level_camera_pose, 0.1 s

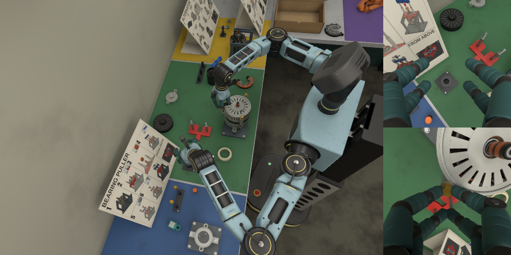R 20 1024 671, -7 100 -5, 55 0 -83, 8, tips 18 -12 130, 19 12 130, -19 5 130, -19 -5 130. L -146 962 409, -39 74 54, 81 0 58, 47, tips 19 32 131, 19 -32 131, -19 -32 131, -19 32 131. Base. Camera 1198, -11 88 47, 99 12 0
R505756418493600495555500417008t500500500i500500500m500500500r500500500 L464741352461574554581500558047t500500500i500500500m500500500r500500500 B500500500

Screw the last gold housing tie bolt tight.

R504756420491600500495499400000t500514494i500480489m500480488r500520488
